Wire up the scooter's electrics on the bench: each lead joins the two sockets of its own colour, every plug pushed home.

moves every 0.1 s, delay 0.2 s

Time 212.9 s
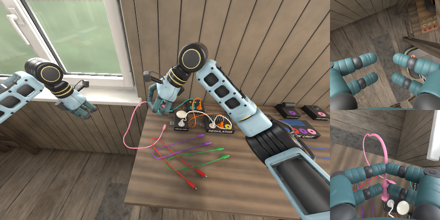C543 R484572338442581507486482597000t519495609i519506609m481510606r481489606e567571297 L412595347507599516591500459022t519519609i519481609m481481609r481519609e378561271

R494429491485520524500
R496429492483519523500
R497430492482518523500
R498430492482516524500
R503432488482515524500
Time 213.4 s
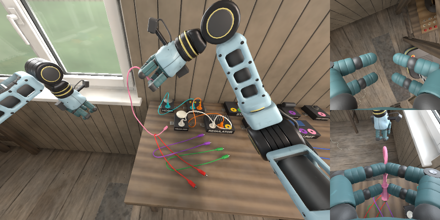C543 R480541334422560515520502598000t519495609i519506609m481510606r481489606e565566299 L412595347507599516591500459022t519519609i519481609m481481609r481519609e378561271

R510435482482514523500
R524445470485511520500
R538459457489509515500
R548476450495506509500
R551489449498504504500
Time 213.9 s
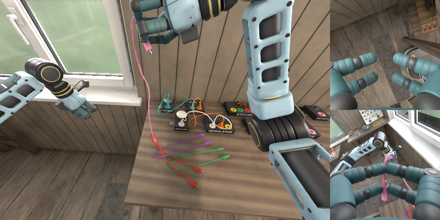C543 R482512328409537521535537586000t519495609i519506609m481510606r481489606e564559299 L412595347507599516591500459022t519519609i519481609m481481609r481519609e378561271

R546497455500503501500
R537500462501502500500
R527501472
R518501481
R511501490500500499500
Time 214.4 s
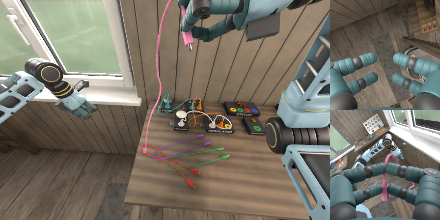C543 R502506309408530527538543582000t519495609i519506609m481510606r481489606e575562297 L412595347507599516591500459022t519519609i519481609m481481609r481519609e378561271

R505500495
hold
hold
hold
hold
